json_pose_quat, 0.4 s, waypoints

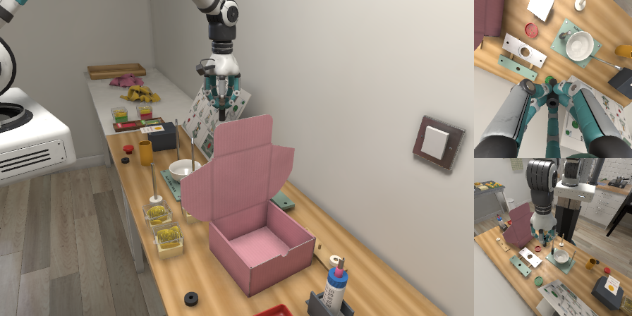R 642 36 290, 0 0 -100, 66 75 0, 15, tips 0 -16 146, 14 -5 146, 9 12 146, -9 13 145, -14 -5 146. Base. Camera 1 -688 606, 62 63 -46, 72 -69 3
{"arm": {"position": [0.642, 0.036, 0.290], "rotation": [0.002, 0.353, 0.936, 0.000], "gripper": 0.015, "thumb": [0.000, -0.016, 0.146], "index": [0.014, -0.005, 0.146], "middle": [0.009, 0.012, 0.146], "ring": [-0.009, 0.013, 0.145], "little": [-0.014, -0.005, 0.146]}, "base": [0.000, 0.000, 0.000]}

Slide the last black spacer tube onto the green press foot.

{"arm": {"position": [0.587, 0.189, 0.304], "rotation": [-0.002, 0.292, 0.956, -0.001], "gripper": 0.000, "thumb": [0.000, -0.008, 0.142], "index": [0.003, -0.001, 0.140], "middle": [0.003, 0.003, 0.140], "ring": [-0.005, 0.005, 0.140], "little": [-0.003, -0.001, 0.140]}}
